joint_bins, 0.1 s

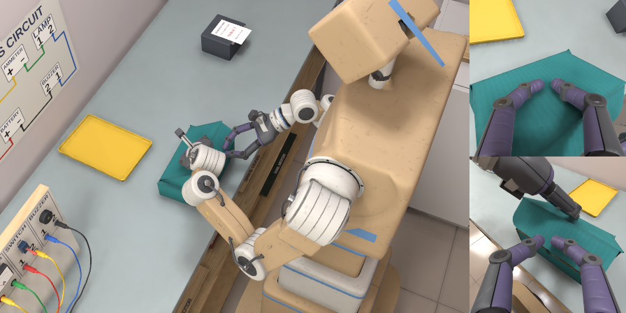R joints -15 -3 -38 124 7 -55 73, 345 10 155, 66 54 -52, 63 -78 0, 7, tips 0 -12 146, 0 11 146. L joints 17 1 -18 102 -57 -62 156, 446 33 124, 51 -49 -71, -37 -87 34, 9, tips 0 13 146, 0 -13 147. Torso joints 534. Base. Camera -65 800 1383, 25 -52 -82, -90 -44 0

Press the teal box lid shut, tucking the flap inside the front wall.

128 128 128 128 128 128 128 15 128 128 128 128 128 128 128 128 128 128 128 128 128 18 128 128 128 128 128 128 128 128 128 128
